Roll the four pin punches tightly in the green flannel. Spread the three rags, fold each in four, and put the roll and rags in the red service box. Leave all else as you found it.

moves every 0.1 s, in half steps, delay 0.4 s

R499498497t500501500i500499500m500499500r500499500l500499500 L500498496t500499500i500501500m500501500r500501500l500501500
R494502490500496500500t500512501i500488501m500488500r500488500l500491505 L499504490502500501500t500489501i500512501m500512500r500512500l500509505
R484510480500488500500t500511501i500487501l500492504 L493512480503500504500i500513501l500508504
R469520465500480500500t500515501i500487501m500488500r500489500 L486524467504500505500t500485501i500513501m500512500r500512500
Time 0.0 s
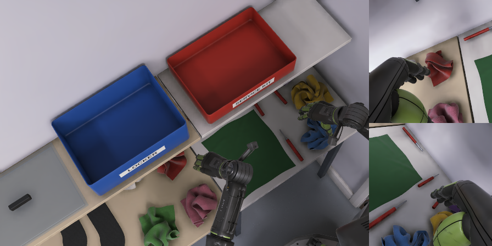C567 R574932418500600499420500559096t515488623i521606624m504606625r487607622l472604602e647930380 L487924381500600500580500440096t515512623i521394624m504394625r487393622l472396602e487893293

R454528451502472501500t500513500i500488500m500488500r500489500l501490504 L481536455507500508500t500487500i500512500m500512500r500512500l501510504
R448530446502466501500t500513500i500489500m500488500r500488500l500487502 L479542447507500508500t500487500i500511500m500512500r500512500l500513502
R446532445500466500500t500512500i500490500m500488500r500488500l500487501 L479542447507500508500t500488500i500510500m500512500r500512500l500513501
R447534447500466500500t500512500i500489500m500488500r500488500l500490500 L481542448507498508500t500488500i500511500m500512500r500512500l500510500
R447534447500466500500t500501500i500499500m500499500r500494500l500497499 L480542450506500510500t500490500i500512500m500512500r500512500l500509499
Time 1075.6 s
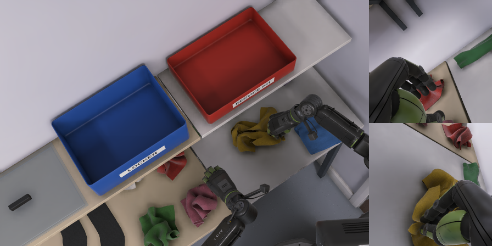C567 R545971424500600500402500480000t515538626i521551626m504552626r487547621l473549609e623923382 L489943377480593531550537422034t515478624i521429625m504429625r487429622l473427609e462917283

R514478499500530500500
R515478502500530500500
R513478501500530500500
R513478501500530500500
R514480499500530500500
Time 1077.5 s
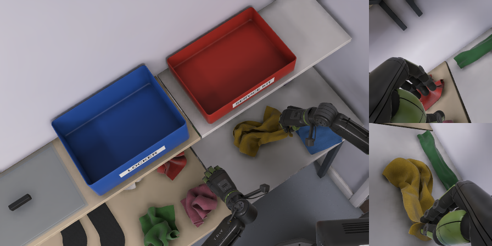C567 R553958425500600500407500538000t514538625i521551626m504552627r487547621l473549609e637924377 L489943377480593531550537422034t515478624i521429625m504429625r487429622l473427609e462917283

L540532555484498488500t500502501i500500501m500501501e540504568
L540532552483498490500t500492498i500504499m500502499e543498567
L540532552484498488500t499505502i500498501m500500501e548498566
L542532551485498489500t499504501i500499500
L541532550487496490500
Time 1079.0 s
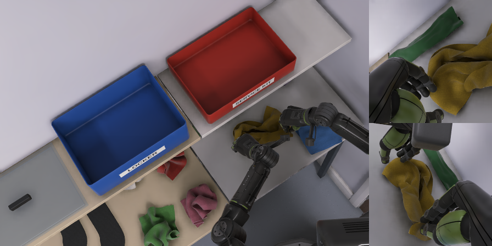C567 R553958425500600500407500538000t514538625i521551626m504552627r487547621l473549609e637924377 L517968411499600501559501419028t515475624i521432625m504432626r487431622l473429609e496916323

L499512497e504496505
hold
hold
hold
hold
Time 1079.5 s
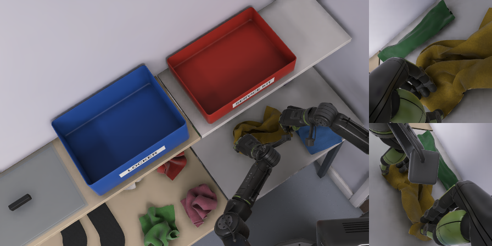C567 R553958425500600500407500538000t514538625i521551626m504552627r487547621l473549609e637924377 L519975413499600500559500420028t515475624i521432625m504432626r487431622l473429609e498913326

hold
L497498496
hold
R499498497
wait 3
L499500497
L499502497
hold
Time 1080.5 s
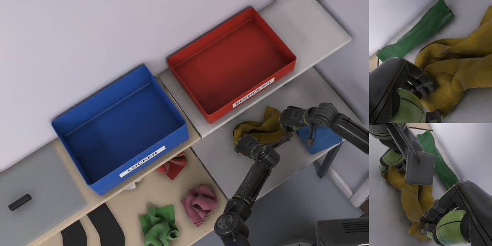C567 R553958425500600500407500538000t514538625i521551626m504552627r487547621l473549609e637924377 L518977413499600500559500420028t515475624i521432625m504432626r487431622l473429609e498913326

hold
L499502497m500499500
hold
L500502496m500499500
Li500499501
L499502497m500499500
hold
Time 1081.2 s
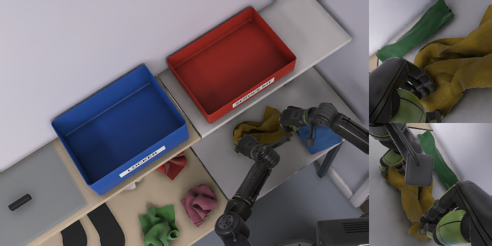C567 R553958425500600500407500538000t514538625i521551626m504552627r487547621l473549609e637924377 L518977414499600500559501420028t515475624i521432625m504432625r487431622l473429609e498913326

hold
Lt500495500i500506500m500503501r500506500l500505500
hold
Lt500495500i500507500m500504501r500506500l500505500
L500504496t500495500i500507499m500505500r500506500l500505500
Lt500496500i500507500m500505500r500506500l500505500
Lt500495500i500506500m500504500r500506500l500505500
L498502495t501495500i500505500m500504501r500506499l500505500
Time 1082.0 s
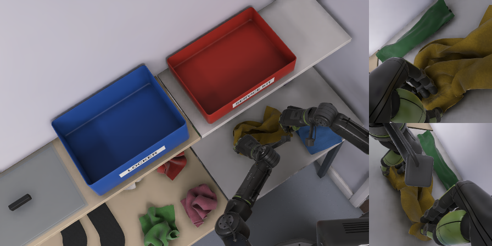C567 R553958425500600500407500538000t514538625i521551626m504552627r487547621l473549609e637924377 L518977414499600500559501420020t515471624i521437626m504434625r487436622l472433609e498913326

Lt501494500i500507500m500504501r500506499l500505500
Lt501494499i500507499m500504500r500506500l500505500
Lt500494500i500506499m500505500r500505500l500505500
Lt500493499i500505498m500505500r500505500l500505500
Lr500504500l500505500
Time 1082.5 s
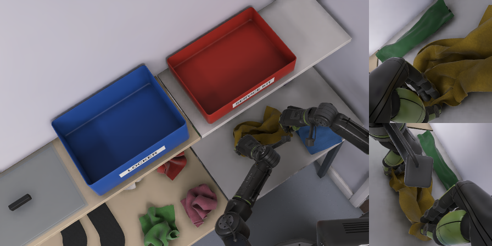C567 R553958425500600500407500538000t514538625i521551626m504552627r487547621l473549609e637924377 L518977414499600500559501419007t515466625i521446626m504441625r487445622l472440609e498913326

Lt500498499i500504499m500505500l501505500
Li500501500m500506500
Lt501491498i499503499m500501499
Lt502479493i499508496m500503497l500501500
Lt503469488i498514494m501505497
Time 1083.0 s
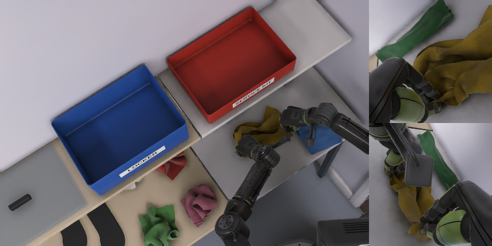C567 R553958425500600500407500538000t514538625i521551626m504552627r487547621l473549609e637924377 L518977414499600500559501419001t515463626i521449626m504446626r487452622l472447609e498913326

Lt504468485i498517492m501506497
hold
Lm500506497
hold
hold
hold
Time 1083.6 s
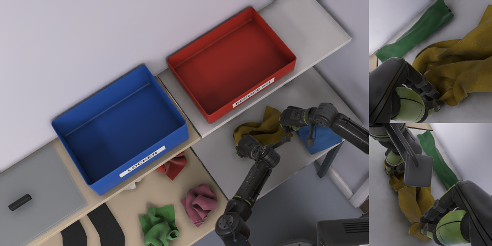C567 R553958425500600500407500538000t514538625i521551626m504552627r487547621l473549609e637924377 L518977413499600500559500419000t515460625i521447626m504449624r487453622l472451609e498913326

hold
hold
L497504496
hold
hold
R499498497 L499502497
hold
hold
L497504496
hold
L497502496
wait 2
R501490498500506500500 L495490493500502500500e488492500
R500482500502512501500 L491478488e474488497
R501474498504514505500 L485460485500504500500e465488492
R503468495505516507500 L482450479501506498500e455486486
R505464496508516511500t504533485 L483444477504508500500
R503464495509516512500 L485444478505508503500
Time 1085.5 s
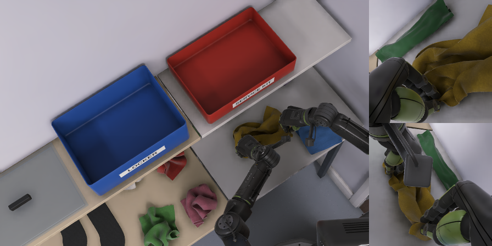C567 R553958425500600500408500539000t514538625i521551626m504552627r487547621l473549609e637924377 L518977413499600500559500419000t515460625i521447626m504450624r487453622l472451609e497913326

R502466492510516515500 L488444477509506505500
R502466492510514515500 L489444478512504507500
R502466492512514516500 L490444476514504508500
R502464492512514516500 L492444477516504509500e467484486
R501466489511514513500 L493444476516504512500
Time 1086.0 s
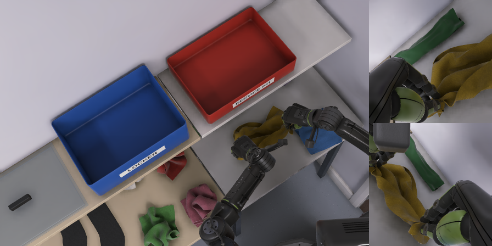C567 R553950425492600506415490552000t514538625i521551626m504552627r487547621l473549609e641925374 L514964408499600502554503416000t515460625i521447626m504450624r487453622l472451609e485909322

R502466488511514513500 L493446476516504512500
R503464486513514514500 L493446476517504510500
R503464483515512515500 L494448474517502510500
R502466480515512513500 L496450470519500511500
R503466479515512513500 L499452469521500512500
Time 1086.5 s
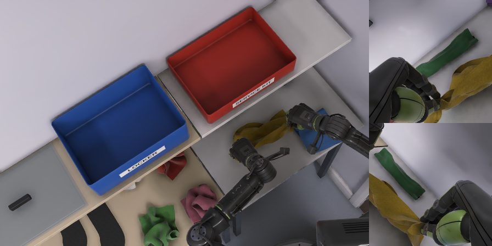C567 R554940424480596518426473561000t514538625i521551626m504552627r487547621l473549609e644928368 L512949403491598516550519415000t515460625i521447626m504450624r487453622l472451609e475906317

R501466478515512513500 L501454469521500512500e486488492
R501466478515512513500 L504456468520498513500
R503466479515512513500 L502458467520496513500
R503466479515510513500 L504460468521496512500
R503466479515510513500 L504460468521498512500
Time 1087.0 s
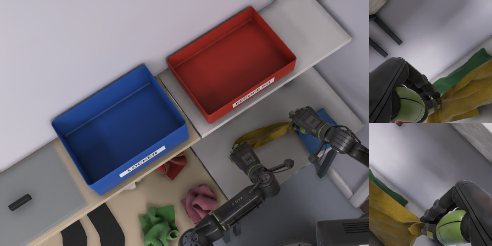C567 R554931420470589533439455565000t514538625i521551626m504552627r487547621l473549609e645933360 L510935396481592534545539420000t515459625i522447626m504450624r487453622l472451609e470904312

R503466479516510512500 L503460470521496512500
R504468477516510512500 L504462472522496514500
R505470480518510512500 L505466475520496513500
R504474484515508511500 L504472481517496510500e502492508
R502482488510506506500 L503478486512496507500
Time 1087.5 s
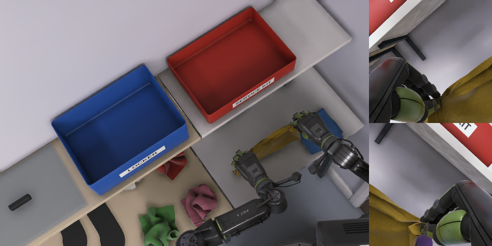C567 R555921416463579549453438563000t514539625i521551626m504552627r487547621l473549609e642940349 L511923389470581551541559431000t515459624i522446626m503450624r487453622l472451609e468903310

R502490492
hold
hold
L499498497
hold
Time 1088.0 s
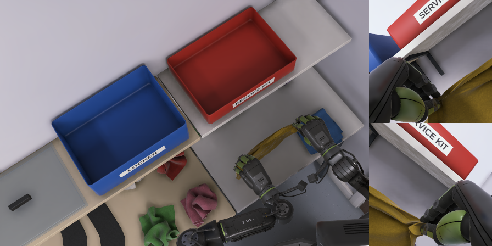C567 R556914412460567562464426557000t514539625i521551626m504552627r487547621l473549609e638944338 L512915384461567562537574443000t515459624i522446626m503449624r487453622l472451609e468902312

hold
hold
hold
hold
hold
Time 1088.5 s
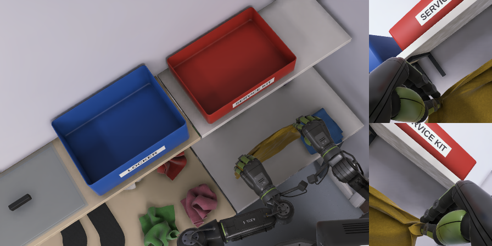C567 R556914411460567563464426557000t514539625i521551626m504552627r487547621l473549609e638944337 L512914384460567563537574444000t515459624i522446626m503449624r487453622l472451609e469902312

hold
hold
hold
hold
hold
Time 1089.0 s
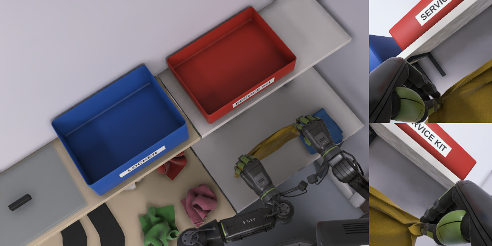C567 R556914411460567563464426557000t514539625i521551626m504552627r487547621l473549609e638944337 L512914384460567563537574444000t515459624i522446626m503449624r487453622l472451609e469902312

hold
hold
hold
hold
hold
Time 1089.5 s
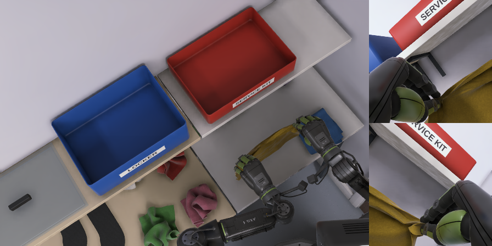C567 R556914411460567563464426557000t514539625i521551626m504552627r487547621l473549609e638944337 L512914384460567563537574444000t515459624i522446626m503449624r487453622l472451609e469902312

hold
B497500500
B485500500
B470500500
R507492488502500501500 B457500500
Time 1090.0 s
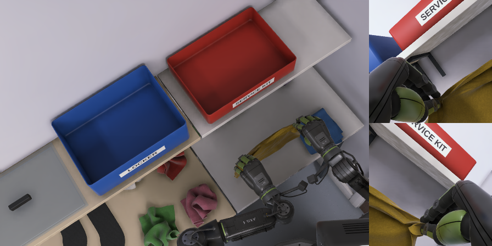C567 R556914411460567563464426557000t514539625i521551626m504552627r487547621l473549609e638944337 L512914384460567563537574444000t515459624i522446626m503449624r487453622l472451609e469902312

B452500500
B455500500
R497502505 B466500500
B482500500
hold
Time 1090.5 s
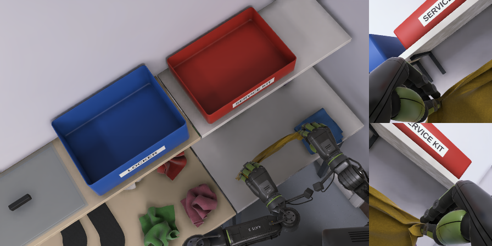C567 R561914403460567563464426557000t514539625i521551626m504552627r487547621l473549609e644944327 L518915375460567562537574444000t515459624i522446626m503449624r487453622l472451609e475902303

hold
L493502505500500500500
hold
hold
hold
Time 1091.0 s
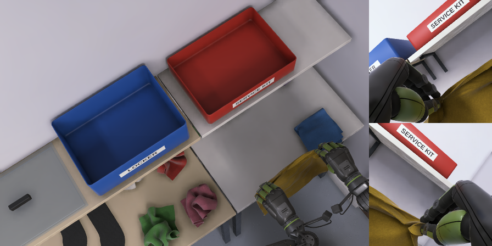C567 R571913388460567563464425556000t514539625i521551626m504552627r487547621l473549609e652944315 L528914360460567563536574444000t515459624i522446626m503449624r487453622l472451609e483902289

hold
hold
hold
R499498497 L499498497
hold
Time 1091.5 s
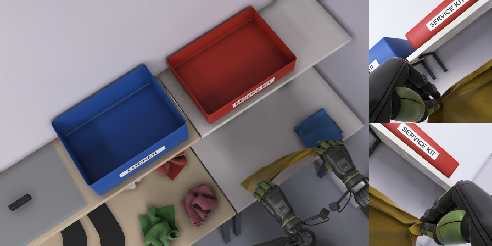C567 R570914390460567563464426556000t514539625i521551626m504552627r487547621l473549609e652944315 L526914362460567563536574444000t515459624i522446626m503449624r487453622l472451609e483902290

hold
hold
R500512496497500498500 L498512495497500498500
R498530492493500496500 L495530493493500496500
R493548487491500492500 L493546487490500494500
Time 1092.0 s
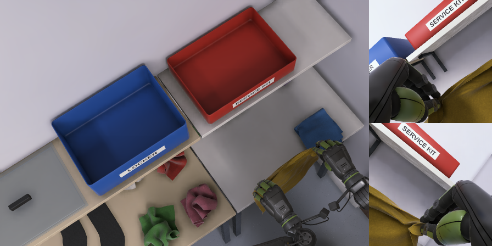C567 R570914390460567563464426557000t514539625i521551626m504552627r487547621l473549609e652944316 L526914362460567563536574444000t515459624i522446626m503449624r487453622l472451609e483902290

R493558484489500491500 L493558484486500492500e494518478
R493564484486500492500 L491562483487500490500e492516477
R493566484486500492500 L493564484487500490500e493520476
R493568487487500490500 L495564488486500492500e497520477
R496566491487500490500 L494564490486500492500e500518479
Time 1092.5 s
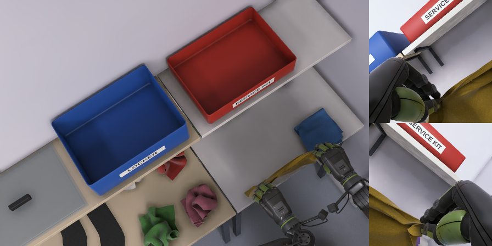C567 R569920388462571560462430560000t514539625i521551626m504552627r487547621l473549609e652944313 L526921360462571559538570440000t515459624i522446626m503449624r487453622l472451609e483905287

R497566494486500492500 L497566494486500492500e501518482
R497568496486500492500 L497566496486500492500e503518486
R499568497489500491500 L499566497489500491500e504518489
R500568500489500491500 L498566499489500491500
R500568500488500493500 L500566500488500493500
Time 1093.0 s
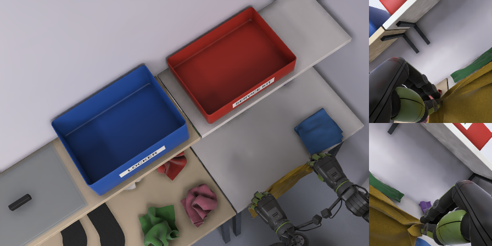C567 R568940384469581550456441568000t514539625i521551626m504552627r487547621l473549609e652945306 L524939357469581549544558432000t515459624i522446626m503450624r487453622l472451609e482910281

R500566500488500493500 L500562500488500493500
R500554500490500494500 L501550498491502495500e506510497
R500536500493500496500 L500534500494502494500e503502499
R500516500 L499518497
R501502498 L499504497
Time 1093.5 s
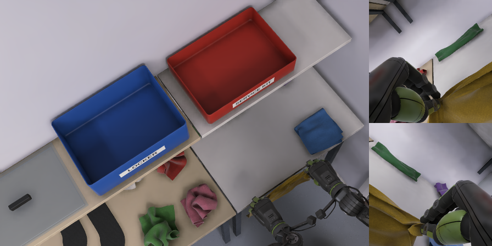C567 R567959384475588539452453574000t514539625i521551626m504552627r487547621l473549609e652945304 L524959356475589539548546425000t515459624i522446626m503450624r487453622l472451609e484916278

R501498498
hold
hold
hold
R503498499
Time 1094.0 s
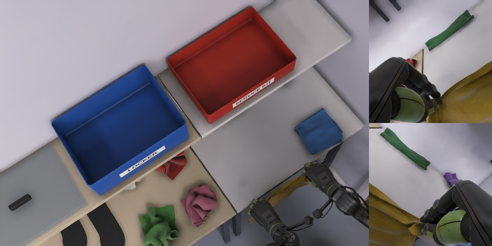C567 R567969384478591534451459577000t514539625i521551626m504553627r487547621l473549609e651945305 L524967356479591534549541423000t515459624i522446626m503450624r487453622l472451609e485917277

L503498499
R503496499
hold
R500498500
hold
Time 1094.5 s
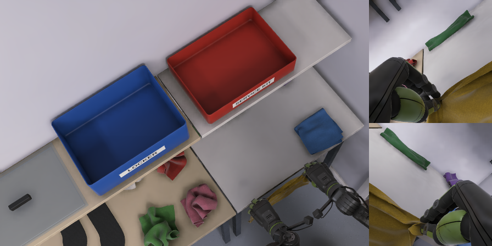C567 R567969384478591534451459577000t514539625i521551626m504553627r487547621l473549609e652945305 L524967356479591535549541423000t515459624i522446626m503450624r487453622l472451609e485917277

hold
hold
hold
hold
hold
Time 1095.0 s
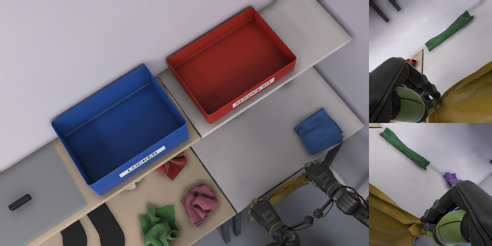C567 R568969384478591534451459577000t514539625i521551626m504553627r487547621l473549609e652945305 L525967357479591535549541423000t515459624i522446626m503450624r487453622l472451609e485917278

hold
hold
R494502506498502499500 L494502506
R489506515497502496500 L487506515498498499500
R484512525496500495500 L481510526495498497500
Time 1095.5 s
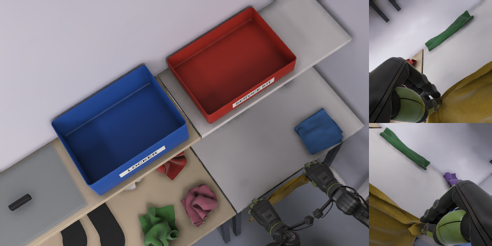C567 R568969384478591534451459577000t514539625i521551626m504553627r487547621l473549609e652945305 L525967357479591535549541423000t515459624i522446626m503450624r487453622l472451609e485917278

R479516534495500497500 L477514533494500499500
R477514537495500497500 L473514535495500497500
R477512537493500496500 L473512535495500497500e500486516
R477510537493500496500 L473508535493500496500e500484521
R476506539495500497500 L475506536493500496500e503486520
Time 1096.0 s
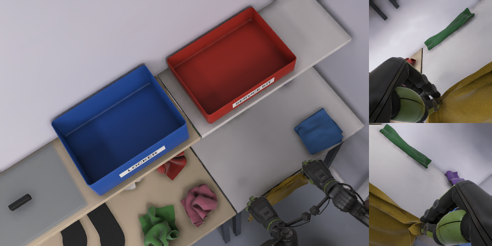C567 R565970387480592533450462578000t514539625i521551626m504553627r487547621l473549609e648946309 L522969360479592533550539422000t515459624i522446626m503450624r487453622l472451609e485917279

R476504539496500495500 L474504538493500496500e504486518
R476500539494502494500 L471500539493500496500e504486521
R473500540493502496500 L471500539493500496500e504486521
R474498538493500496500 L472498537495500497500e506486522
R482498531495500497500 L479498529496500495500
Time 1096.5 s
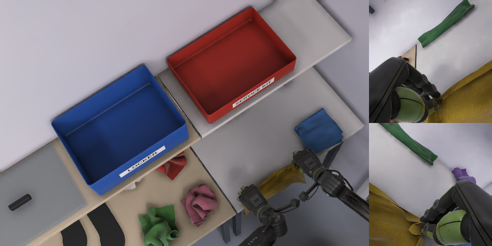C567 R558975398483595527449468580000t514539625i521551626m504553627r487547621l473549609e640946320 L515973370482595527551532420000t515459624i522446626m503450624r487453622l472451609e486914283

R488498521497500498500 L486498522
R494496510 L492498509498500499500
R499496502
hold
hold
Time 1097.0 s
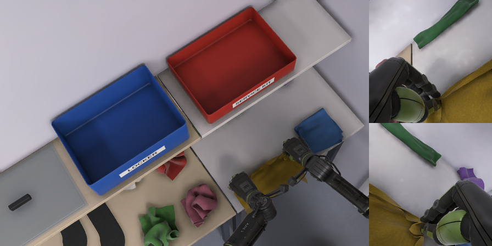C567 R552975409487597521448475582000t514539625i521551626m504553627r487547621l473549609e630943332 L508974381486597521552525418000t515459624i522446626m503450624r487453622l472451609e487911288

hold
hold
B506500500
B518500500
B531500500
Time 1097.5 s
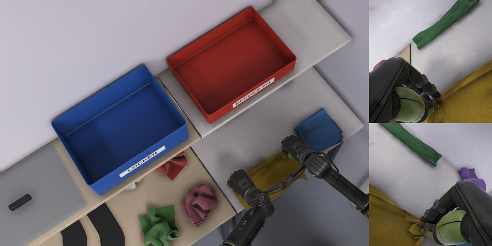C567 R551975410487597520448476582000t514539625i521551626m504553627r487547621l473549609e629942333 L508974382487597520552524418000t515459624i522446626m503450624r487453622l472451609e488910289

B539500500
B542500500
B540500500
B533500500
B521500500
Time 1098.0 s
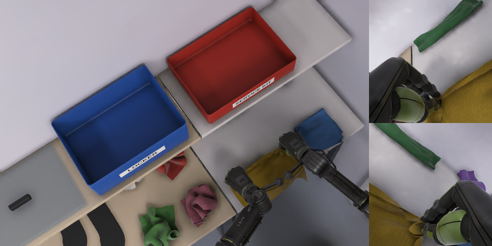C567 R548974415487597521448475582000t514539625i521551626m504553627r487547621l473549609e625942339 L504973387486597521552525418000t515459624i522446626m503450624r487453622l472451609e484910295

hold
hold
hold
hold
hold
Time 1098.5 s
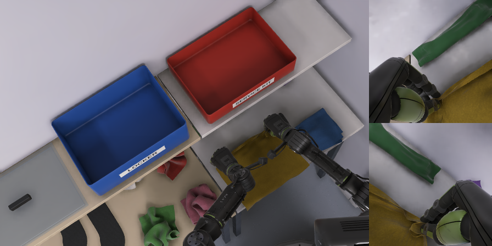C567 R536976433487597520448476582000t514539625i521551626m504553627r487547621l473549609e615943355 L493974405487597520552524418000t515459624i522446626m503450624r487453622l472451609e473910311

hold
hold
hold
hold
hold
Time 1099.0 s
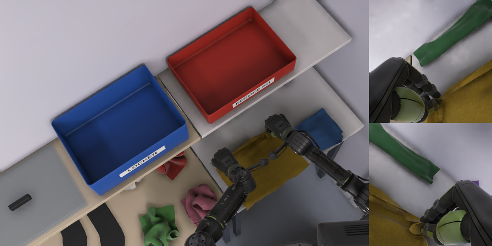C567 R537975431487597520448476582000t514539625i521551626m504553627r487547621l473549609e615942355 L494973404487597521552524418000t515459624i522446626m503450624r487453622l472451609e474910311

hold
hold
R492498509497500498500 L495500509497500498500
R487498520491500495500 L488500521491500495500
R481500533487500490500 L480498535487502490500
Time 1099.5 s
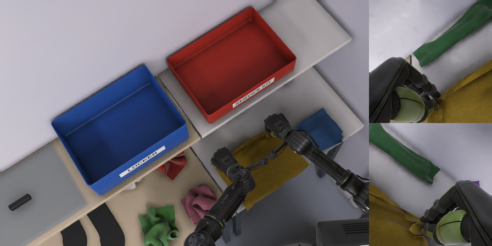C567 R536975432487597520448476582000t514539625i521551626m504553627r487547621l473549609e615942355 L493974404487597520552524418000t515459624i522446626m503450624r487453622l472451609e473910311

R477500542484500488500 L475500541484502488500
R478498536484500491500 L478500536485500489500
R485496523490500494500e474470543 L484498525490500494500
R494496510495500497500 L494498510495500497500
L499494502
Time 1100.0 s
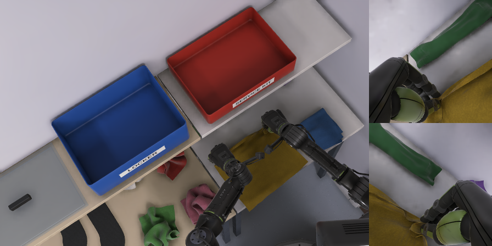C567 R534976436491599515447483583000t514539625i521551626m504553627r487547621l473549609e610940361 L491974409491599515553517417000t515459624i522446626m503449624r487453622l472451609e475908315

hold
hold
hold
hold
Rt504528487i498484493m500492495r500502501l499502500 Lt503476489i498516494m501504498r500498500l499498500
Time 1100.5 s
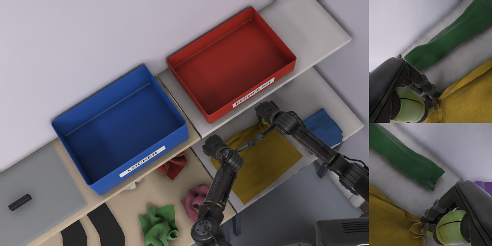C567 R531976442496600506447493584000t515539625i521551626m504553627r487547621l473549609e603934369 L487975415496600506554507416000t515458624i522446626m503449625r487453622l472451609e480905320

Rt502512494i499500499m500502497r500510501l499507501 Lt501492496i499504498m501495500r499489501l499492501
Rt501492499i500513500m500511498r499516501l499519501 Lt500511500i499487500m501487500r500484501l499481501
Rt501484499i500517500m500513499r500517500l500521500 Lt500518500i499485500m500487500r500483500l500482500
Rt501480501i500520500m500515501r501511499l501515499 Lt500522501i499481499m500484501r501489499l501489499
Rt500488500i500510499r501509499l501507499 Lt500512501i500492499m500491501r501491499l501493499
Rt500496500i500502499m500504500r500505500 Ll501495500
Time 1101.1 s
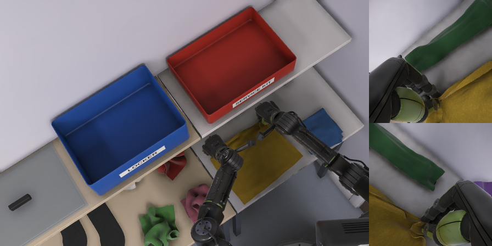C567 R531976442496600506447493584000t514540624i521553626m504555626r487553622l472553610e603934369 L487975415496600506554507416000t515458624i522445627m504447624r487447622l471446610e480905320

R499496497l500501500
Lt500499500i500501500l500498500
hold
hold
hold
